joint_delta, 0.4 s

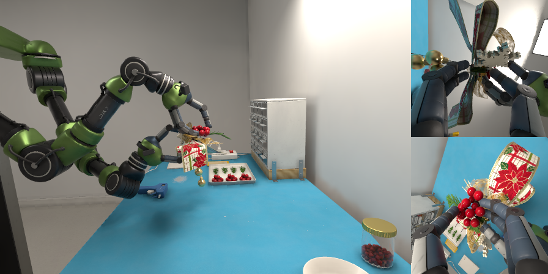R joints -5 40 97 17 -77 148, 763 -139 273, 45 -3 -89, -73 -59 -35, 39, tips 0 -46 145, 12 9 146, -12 11 147. L joints -40 38 44 33 78 136, 735 -122 243, 97 14 22, -24 15 96, 37, tips 0 27 145, 12 -26 147, -12 -26 147. Torso joints 545. Camera 808 -790 364, -3 99 -17, 100 2 -6

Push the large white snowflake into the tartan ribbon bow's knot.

R504494507514507490485t500505500i500498500m500494498 L511465561474437510499t500500501i500500500m500501500
